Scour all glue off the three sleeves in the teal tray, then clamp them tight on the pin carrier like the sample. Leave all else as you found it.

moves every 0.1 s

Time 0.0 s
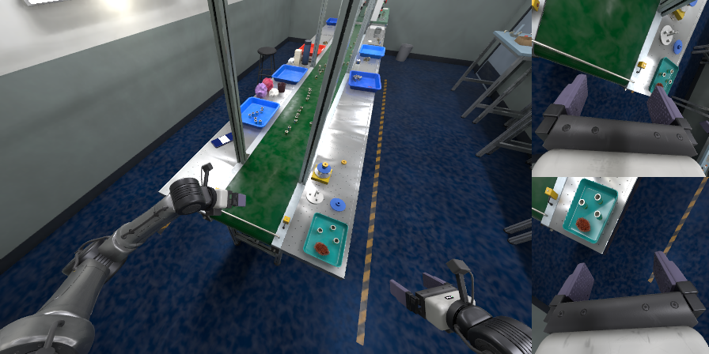C552 R596638270485577563598505517094e620609162 L468630330543581539590462481094e382629282 E525552

hold
B500499505
B500495519
B500489537
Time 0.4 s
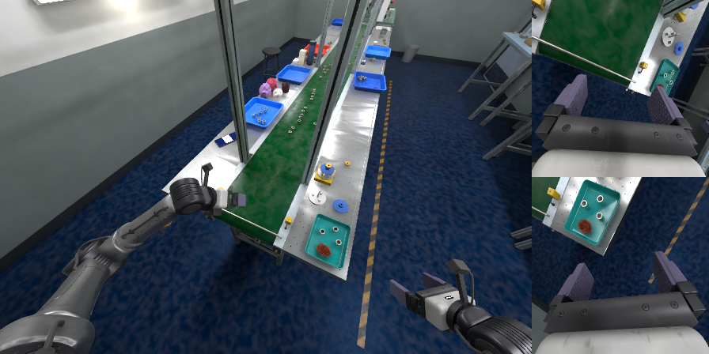C552 R596638270485577563598505517094e619609160 L468630331543581540590462481094e383629283 E525552

B500485552
B499482562
B498481566
B497482563
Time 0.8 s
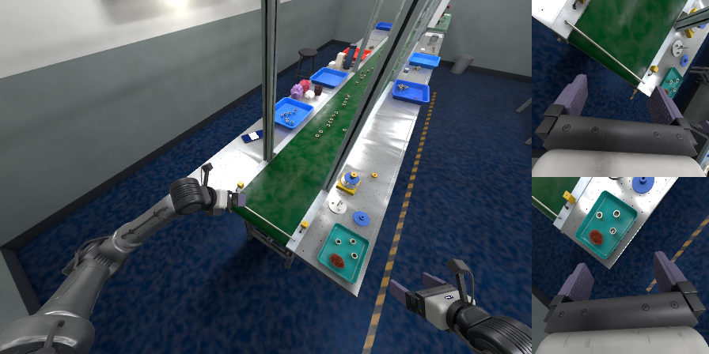C552 R596638270485577562598505517094e618609159 L468630330543581539590461481094e383629285 E525552

B497485554
B497489541
B498494523
hold
